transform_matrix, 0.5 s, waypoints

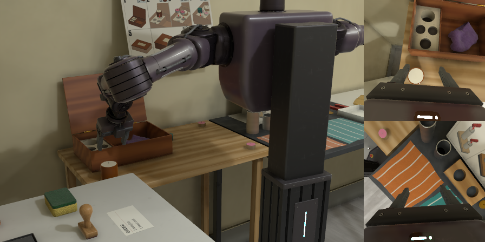R 410 -420 964, 9 19 -98, 90 -43 0, 81. L 321 436 919, 49 6 -87, 17 -98 3, 78. Camera -1015 701 1426, 89 -35 -30, -37 -93 -1
right matrix: 0.425 0.901 0.092 0.410 0.880 -0.435 0.191 -0.420 0.212 0.000 -0.977 0.964; gripper: 0.081
left matrix: 0.855 0.172 0.489 0.321 0.163 -0.985 0.061 0.436 0.492 0.027 -0.870 0.919; gripper: 0.078

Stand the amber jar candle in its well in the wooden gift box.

right matrix: 0.415 0.905 0.097 0.409 0.882 -0.426 0.200 -0.421 0.223 0.003 -0.975 0.964
left matrix: 0.846 0.171 0.504 0.295 0.149 -0.985 0.085 0.451 0.511 0.003 -0.859 0.905; gripper: 0.081
